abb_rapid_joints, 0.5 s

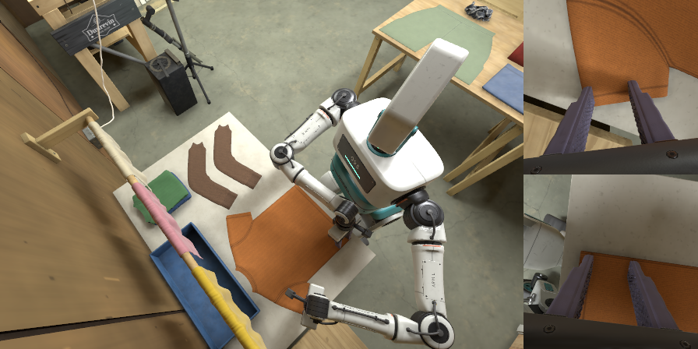R joints 79 -12 -92 102 -102 78 6, 218 186 28, -8 23 -97, 95 31 0, 45. L joints 82 63 -88 100 86 -86 -4, 459 343 24, 0 0 -100, -65 -76 0, 44. Torso joints 283. Base. Camera 571 272 1152, -13 -40 -91, -92 39 -4
T_ROB_R: MoveAbsJ [79.0,-12.4,-92.2,101.8,-101.9,78.4,6.4], vmax, fine, tool0;
T_ROB_R: g_MoveTo 45.0;
T_ROB_L: MoveAbsJ [81.9,62.6,-87.6,99.6,85.6,-86.2,-3.5], vmax, fine, tool0;
T_ROB_L: g_MoveTo 44.3;
Set_torso [283.0];
Set_base [0.0,0.0,0.0];

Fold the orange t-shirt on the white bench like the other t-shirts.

T_ROB_R: MoveAbsJ [78.2,-13.1,-93.4,101.5,-102.9,77.6,7.0], vmax, fine, tool0;
T_ROB_L: MoveAbsJ [81.2,62.5,-87.8,99.4,85.1,-85.3,-3.5], vmax, fine, tool0;
Set_base [0.1,0.0,0.0];
